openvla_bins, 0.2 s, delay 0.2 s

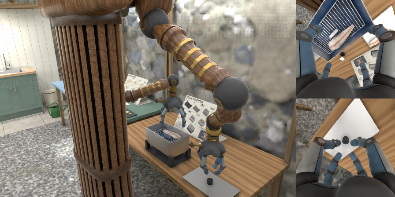R 342 384 1175, 4 95 32, 80 -22 56, 49, tips 0 -35 179, 35 0 179, 0 34 179, -34 0 179. L 172 152 1491, 4 95 32, -63 -23 74, 176, tips 0 98 179, 98 0 179, 0 -98 179, -98 0 179. Base. Camera 862, -4 -95 -32

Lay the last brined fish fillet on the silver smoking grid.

128 128 128 128 128 128 64 128 128 128 128 128 128 128 128 128 128 128 128 135 121 163 129 155 136 197 128 124 128 122 128 128 128 133 128 133 128 128 128 128 128
